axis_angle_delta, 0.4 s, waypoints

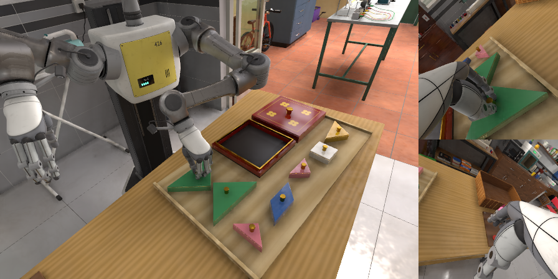R 414 -455 241, 0 0 -100, 93 -37 0, 104, tips 9 -10 133, 25 112 135, 6 113 135, -11 113 131. L 546 -140 50, 0 1 -100, -100 -1 0, 5, tips 17 -38 135, 26 -60 136, 7 -59 135, -11 -43 68. Camera 976 -447 609, -59 50 -63, 67 74 -5

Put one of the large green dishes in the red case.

right position: 0.0 0.0 0.0; index: 0.0 0.0 0.0; middle: 0.0 0.0 0.0
left position: 0.0 0.8 3.5; rotation: 0.04 0.06 -1.00 2.6; gripper: 0.0; thumb: 0.1 -0.7 -0.2; index: -0.1 0.5 -0.1; middle: 0.0 0.2 -0.1; ring: 0.0 -0.1 -0.3
